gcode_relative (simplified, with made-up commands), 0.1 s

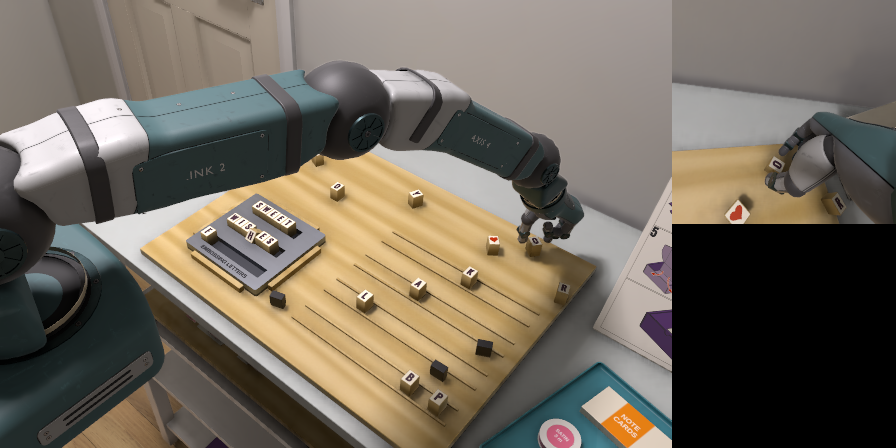R 777 -183 853, 0 28 -96, 78 -60 -18, 18, tips 15 24 124, 16 70 126, 6 43 74. Base. Camera -41 -484 1627, 54 50 -68, 67 -74 -1

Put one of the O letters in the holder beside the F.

G91 G1 X0.5 Y0.2 Z-2.5 A0.0 B0.0 C0.0 S17.7
